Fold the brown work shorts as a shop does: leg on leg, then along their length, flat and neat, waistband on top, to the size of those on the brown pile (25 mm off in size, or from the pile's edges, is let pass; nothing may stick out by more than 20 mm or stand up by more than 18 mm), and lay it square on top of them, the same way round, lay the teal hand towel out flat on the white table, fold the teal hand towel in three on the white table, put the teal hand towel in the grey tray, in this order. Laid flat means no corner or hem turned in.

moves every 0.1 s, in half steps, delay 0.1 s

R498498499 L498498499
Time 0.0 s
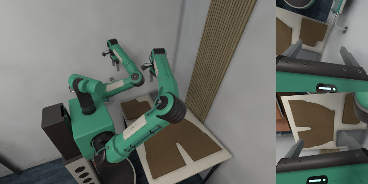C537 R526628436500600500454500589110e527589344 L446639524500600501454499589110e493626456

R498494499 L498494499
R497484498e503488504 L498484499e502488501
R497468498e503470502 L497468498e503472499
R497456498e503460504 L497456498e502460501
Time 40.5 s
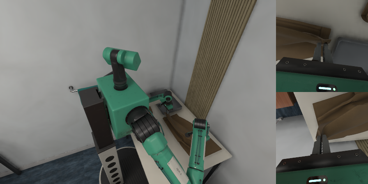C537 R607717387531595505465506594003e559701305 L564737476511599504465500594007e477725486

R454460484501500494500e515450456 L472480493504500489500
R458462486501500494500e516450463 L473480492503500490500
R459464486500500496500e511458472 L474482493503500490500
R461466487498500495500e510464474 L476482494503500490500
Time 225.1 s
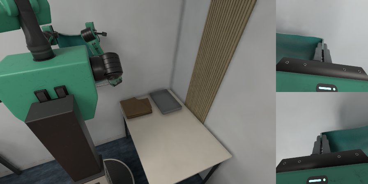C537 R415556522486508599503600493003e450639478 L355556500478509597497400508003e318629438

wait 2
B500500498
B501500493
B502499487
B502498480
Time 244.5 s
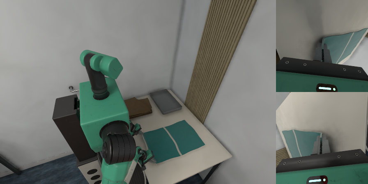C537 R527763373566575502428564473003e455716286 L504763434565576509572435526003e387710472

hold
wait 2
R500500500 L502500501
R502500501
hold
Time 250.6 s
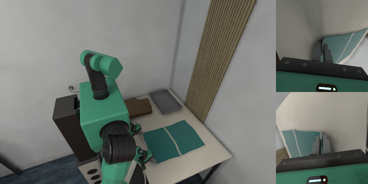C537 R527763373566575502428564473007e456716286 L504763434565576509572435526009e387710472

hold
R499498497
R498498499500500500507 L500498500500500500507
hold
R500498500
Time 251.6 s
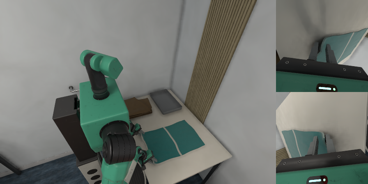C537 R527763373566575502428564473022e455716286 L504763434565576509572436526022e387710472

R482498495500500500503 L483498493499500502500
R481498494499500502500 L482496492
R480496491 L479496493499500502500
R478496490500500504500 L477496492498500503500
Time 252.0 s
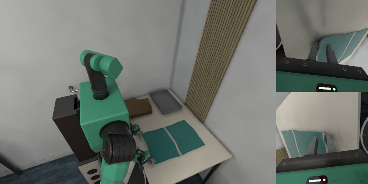C537 R523763372566576502428563473025e453715284 L501762433564576509572436526025e384708471

R475496491500500504500 L477494492500500504503
R477492492497500505500 L477494492499500506500
R477488492495500509505 L477490492497500510500
R477486492495500513500 L478484490495500513500
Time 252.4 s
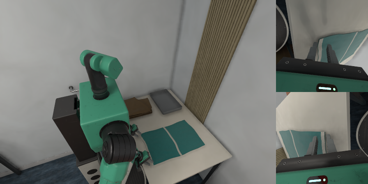C537 R518761370563578501426561472025e450713283 L496761431561579508575439527028e381707471

R479480493494500515503 L478480490494500515505
R482476492494500515500 L482476492494500515500
R488472493496500519500 L488472493495498518503
R495472497500498525500 L495472497496498523500
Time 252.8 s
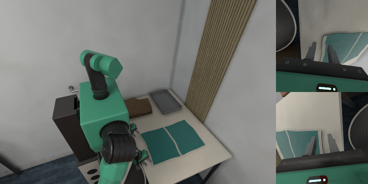C537 R514757368555584498420551470033e449713283 L491757429553585504580448529033e381706472

R500472500502496529504 L501472498498498529500
R504470500503496531500 L503470499499496531500
R504468500503496531500 L504468500501496531503
R505470503504496530500 L504468500501496528500
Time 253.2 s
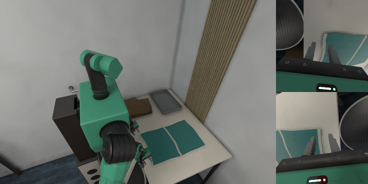C537 R513751368536593500411534468037e452715286 L490751429535594504588466532036e390712469

R505472503506496526503 L507470499500498525500
R505474503503496523500 L507474499501498523500
R505480503503496515500 L506480501500498516500
R502490501501498507500
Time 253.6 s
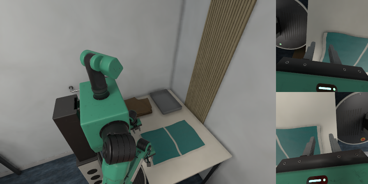C537 R514745369516599504407517466040e457719292 L492745429516599505593483534039e403719464

hold
hold
hold
R506508501 L505508503
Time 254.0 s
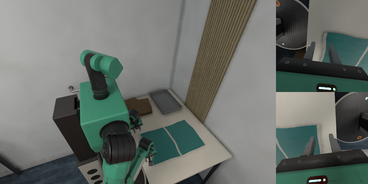C537 R515744369513599505407514465040e458720293 L492744429513599505593486534039e405720463

R514518503499502502500 L513518505501500503500
R518526505 L518526508500500504500e513506493
R521530507501500503500 L521530507
R521536507500500504500 L521536507498500503500
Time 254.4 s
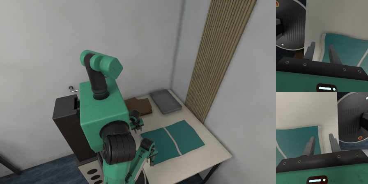C537 R517747370512599504407513466040e460720294 L495747431512599505593487534039e407721462

R519538506498500503500 L520538509
R517538507498500503500 L516538509498500503500
R510538506 L510538506498500503500
R505538503e497502505 L508536502
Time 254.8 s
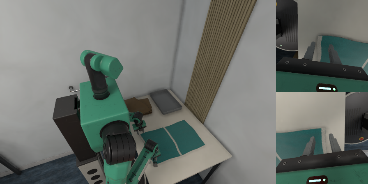C537 R522756371509600503406509466040e463721296 L500756432509600504593491534039e410722462

R503534499500500500500e495500502 L504532500
R503528499e497498501 L502528501
R503524499 L499526502
R500520500 L499520502
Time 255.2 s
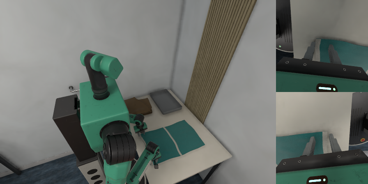C537 R523764372508600503406509466040e463722297 L501763433508600503594491534039e410722462

R498514499 L498514499
L498506499
R498502499
hold
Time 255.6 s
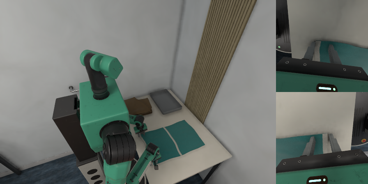C537 R523767372508600503406509466040e463721297 L501766433508600503594491534039e410721463

hold
R500502500500500500495 L500504500500500500496
R502504501500500500490 L502504501500500500490
hold
R503502502500500500495 L503504502501500498496
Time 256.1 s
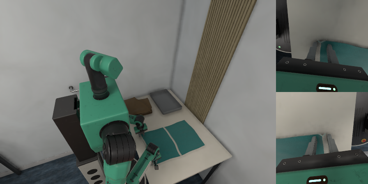C537 R523767372508600503406509466030e463721297 L501766433508600503594492534029e410722463

hold
R503502499500500500495 L503502502500500500495
R503502499 L505502503
R502502501500500500495 L505502503501500498495
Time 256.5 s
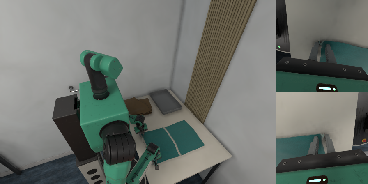C537 R524767372508600503406509466020e463722297 L502766433508600503594492534020e411722463

R502502501 L503502502
R502502501499500502495 L502502501500498500495
R503502499 L503502502
R503502499500500500497 L503502502500500500497
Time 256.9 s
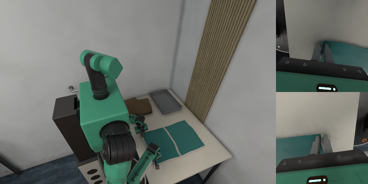C537 R525767373508600503406509466011e464722298 L503766433508600503593492535011e411722463

R504502500 L503502502
L502502501501500498497
L502502501
L502502501500500500504
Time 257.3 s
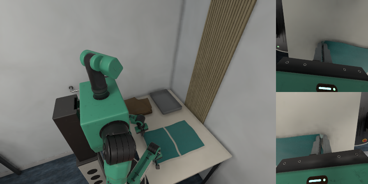C537 R525767373508600503406509466007e464722298 L503766434508600503593491534004e412722463

hold
L500502500
R500500500 L500500500500500500497
hold
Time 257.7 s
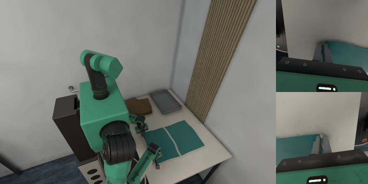C537 R525766373508600503406509466007e464722298 L504766434508600503594491534006e412722463

R500500500500500500497 L500500500
hold
hold
hold
R498500499500500500495 L498498499500500500490
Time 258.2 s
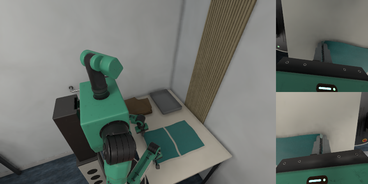C537 R526766373508600503406509466005e465722298 L504766434508600502594492534004e412722463

R498498499 L500496500
R503490499499500502500 L503490502
R507482499498500503500 L507480504499500502500
R511476501498500503500 L510474503500500504500
